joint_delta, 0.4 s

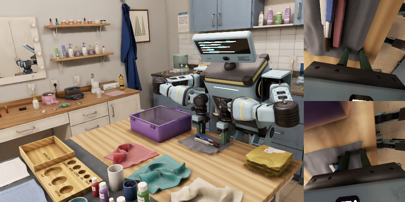R joints 122 23 -103 129 -96 79 18, 334 -58 13, 0 0 -100, -100 3 0, 31. L joints 115 36 -97 135 79 -86 8, 338 117 13, 2 0 -100, -100 2 -2, 30. Torso joints 366. Base. Camera 1397 817 619, -60 -75 -27, -77 64 -7

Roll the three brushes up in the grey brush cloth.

R497500497497496498497493 L498500498497497502498491 B500500500
